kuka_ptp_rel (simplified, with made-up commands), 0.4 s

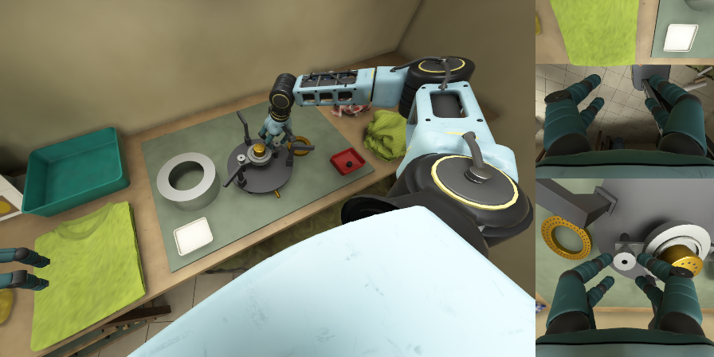R joints 80 65 -99 100 76 -65 -47, 498 -329 128, 17 -1 -99, 7 100 0, 31, tips 18 -23 131, 19 24 131, -19 23 131, -19 -23 131. L joints 98 84 -84 132 -79 98 -48, 346 294 313, 0 -3 -100, -11 -99 3, 62, tips 19 39 131, 19 -39 131, -19 -39 131, -19 39 131. Torso joints 780. Base. Head -34 59. Camera 109 -38 664, 43 -29 -86, -56 -83 0

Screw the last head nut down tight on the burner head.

R: PTP_REL {A1 -0.71, A2 0.30, A3 0.93, A4 -0.70, A5 2.12, A6 0.63, A7 -9.93}
R: GRIP(9.1)
R: SET_thumb({thumb_x 0.1, thumb_y 7.1, thumb_z -2.2})
R: SET_index({index_x 0.0, index_y -8.4, index_z -2.8})
R: SET_middle({middle_x 0.0, middle_y -8.2, middle_z -3.0})
R: SET_ring({ring_x 0.0, ring_y 8.8, ring_z -3.0})
L: PTP_REL {A1 -0.01, A2 0.01, A3 -0.01, A4 -0.04, A5 -0.01, A6 -0.01, A7 -0.05}
L: GRIP(62.1)
